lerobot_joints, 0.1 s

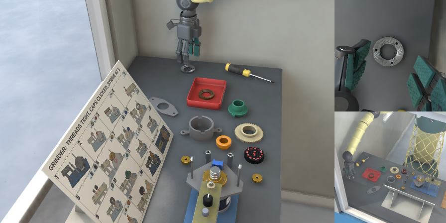R joints 102 38 31 45 -43 -64 19, 921 -625 65, 0 0 -100, -47 -88 0, 68. Torso joints 731. Base. Camera 844 585 760, 11 -77 -63, -99 -10 -5
{"j1.pos": 101.6, "j2.pos": 38.4, "j3.pos": 31.4, "j4.pos": 45.4, "j5.pos": -43.1, "j6.pos": -63.9, "j7.pos": 18.5, "grip.pos": 61, "t1.pos": 731.4, "forward.pos": 0.0, "left.pos": 0.0, "turn_left.pos": 0.0}

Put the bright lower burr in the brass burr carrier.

{"j1.pos": 100.5, "j2.pos": 37.7, "j3.pos": 31.2, "j4.pos": 44.2, "j5.pos": -42.1, "j6.pos": -63.6, "j7.pos": 21.5, "grip.pos": 61, "t1.pos": 731.3, "forward.pos": 0.0, "left.pos": 0.0, "turn_left.pos": 0.0}
